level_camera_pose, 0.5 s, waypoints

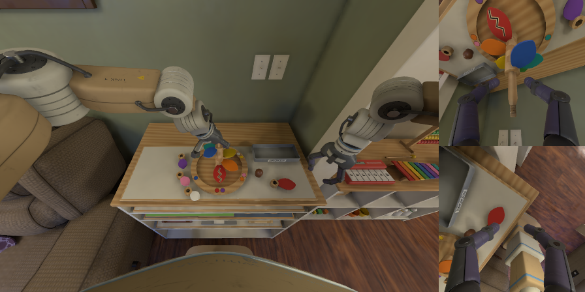R 363 470 275, 0 100 0, 52 0 -86, 43, tips 0 -30 146, 0 29 147. L -8 417 380, 25 86 44, -88 0 48, 43, tips 0 30 146, 0 -30 146. Base. Head 0 49. Camera 634, 0 75 66, 100 0 0
R591618319500600500552500414043t500500500i500500500 L498604345525586544412500548043t500500500i500500500 B500500500 E500500

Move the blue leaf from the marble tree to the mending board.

L500613348525586544412500548022t500488500i500511500
